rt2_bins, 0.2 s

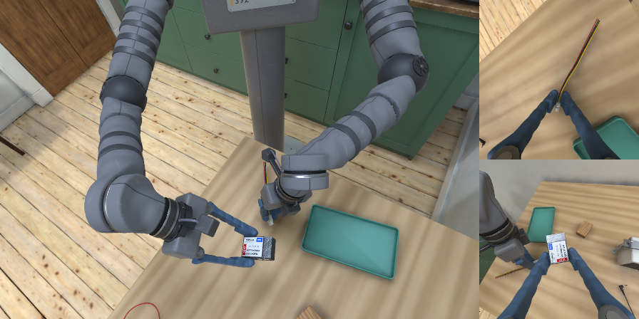R 696 -74 172, 9 64 -76, 99 -17 -3, 40. L 576 -26 29, -6 -29 -96, -25 93 -27, 6. Camera 840 -20 718, -53 -10 -84, 2 99 -13

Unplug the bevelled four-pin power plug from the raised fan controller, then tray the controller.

0 128 128 128 127 127 128 194 128 128 128 128 128 128 254
